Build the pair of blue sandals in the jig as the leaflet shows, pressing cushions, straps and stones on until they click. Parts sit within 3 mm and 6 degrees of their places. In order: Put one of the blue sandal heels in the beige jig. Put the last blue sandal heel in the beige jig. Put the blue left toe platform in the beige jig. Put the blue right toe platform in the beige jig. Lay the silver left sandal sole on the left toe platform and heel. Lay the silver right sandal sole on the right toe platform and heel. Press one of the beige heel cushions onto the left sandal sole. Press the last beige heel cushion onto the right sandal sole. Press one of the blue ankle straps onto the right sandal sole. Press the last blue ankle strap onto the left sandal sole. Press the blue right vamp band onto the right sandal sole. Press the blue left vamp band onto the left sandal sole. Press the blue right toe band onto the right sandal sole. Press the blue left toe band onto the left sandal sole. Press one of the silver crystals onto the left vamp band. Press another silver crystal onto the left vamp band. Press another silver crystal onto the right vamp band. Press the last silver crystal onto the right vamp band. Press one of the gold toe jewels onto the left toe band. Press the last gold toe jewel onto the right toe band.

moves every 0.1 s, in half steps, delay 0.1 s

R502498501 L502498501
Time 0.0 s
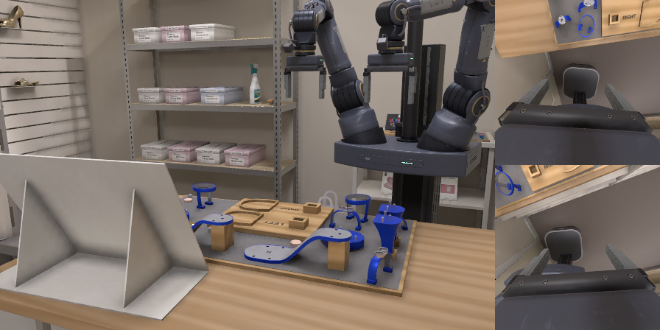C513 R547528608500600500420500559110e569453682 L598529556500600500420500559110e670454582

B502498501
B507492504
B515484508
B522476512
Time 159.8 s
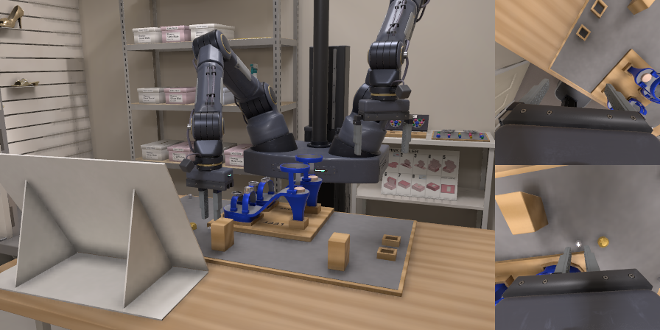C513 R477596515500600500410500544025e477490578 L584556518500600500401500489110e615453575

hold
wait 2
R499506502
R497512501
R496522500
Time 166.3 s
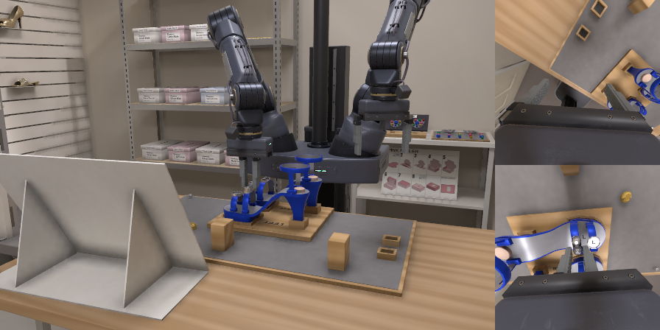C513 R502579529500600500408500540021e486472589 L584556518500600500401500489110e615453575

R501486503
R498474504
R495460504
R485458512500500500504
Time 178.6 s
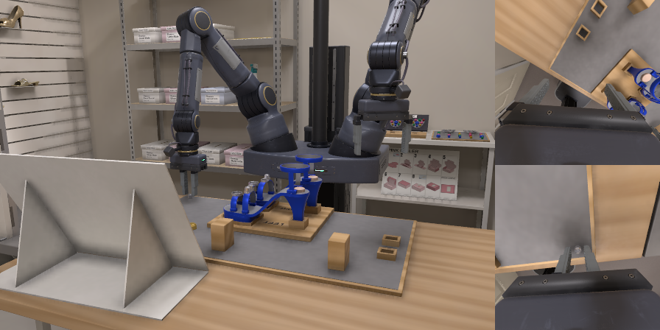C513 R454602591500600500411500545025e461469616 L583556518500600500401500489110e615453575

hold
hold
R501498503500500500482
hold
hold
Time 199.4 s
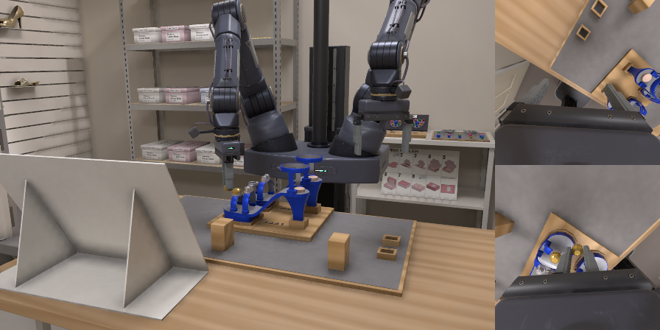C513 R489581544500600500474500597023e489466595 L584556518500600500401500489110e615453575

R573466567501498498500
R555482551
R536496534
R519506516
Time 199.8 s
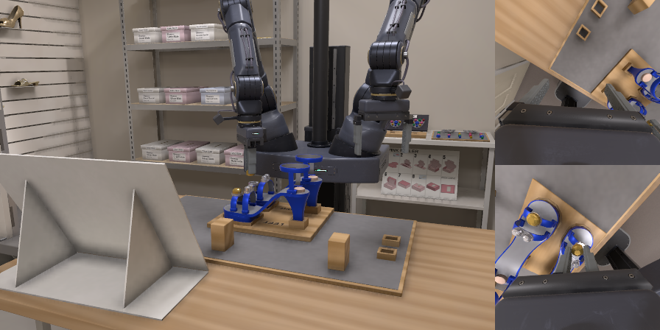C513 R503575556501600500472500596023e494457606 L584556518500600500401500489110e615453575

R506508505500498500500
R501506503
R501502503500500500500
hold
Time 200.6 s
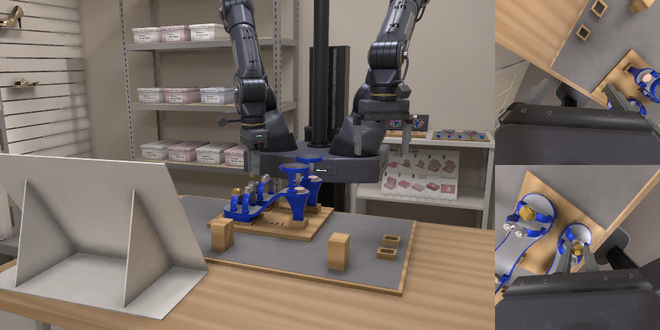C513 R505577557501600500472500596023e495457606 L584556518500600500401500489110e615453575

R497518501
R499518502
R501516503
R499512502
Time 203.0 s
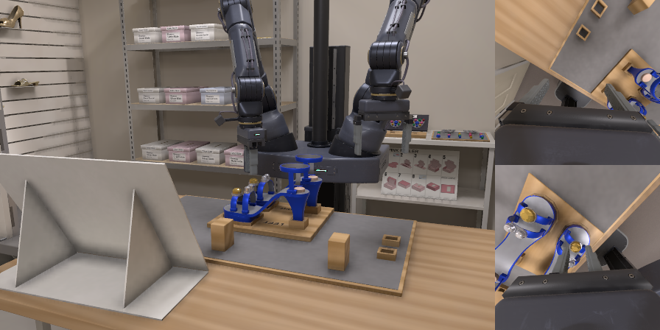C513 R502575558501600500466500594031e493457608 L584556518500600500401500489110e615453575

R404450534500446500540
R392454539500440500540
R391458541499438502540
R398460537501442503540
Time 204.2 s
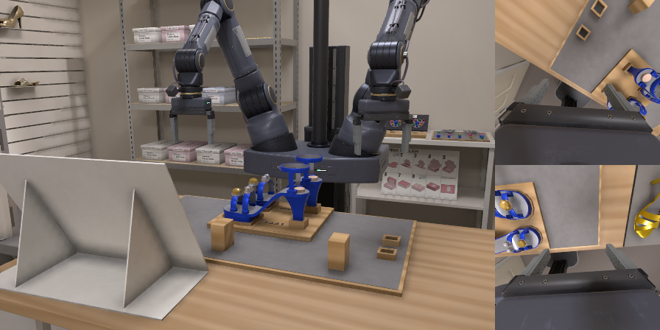C513 R460556573500600500408500540110e478454636 L584556518500600500401500489110e615453575

R502500501
hold
hold
hold
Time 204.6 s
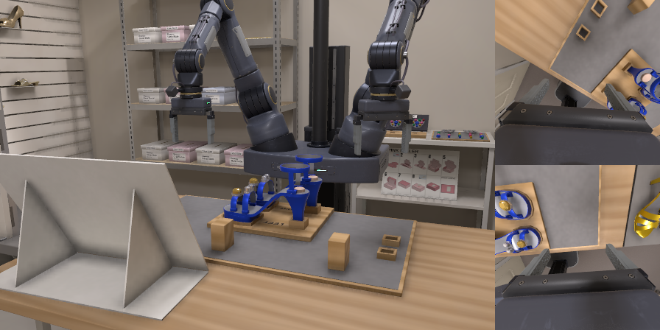C513 R460556573500600500409500541110e478454635 L584556518500600500401500489110e615453575

hold
hold
hold
hold
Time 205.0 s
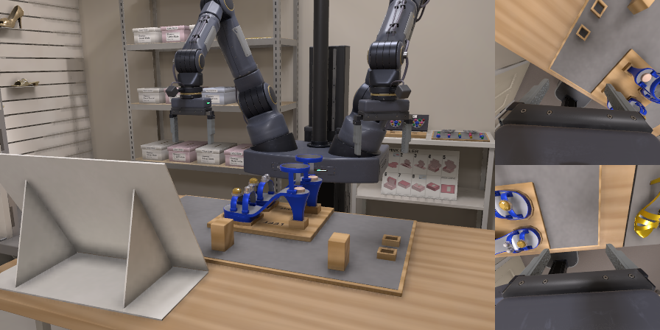C513 R460556573500600500409500541110e478454635 L584556518500600500401500489110e615453575

done
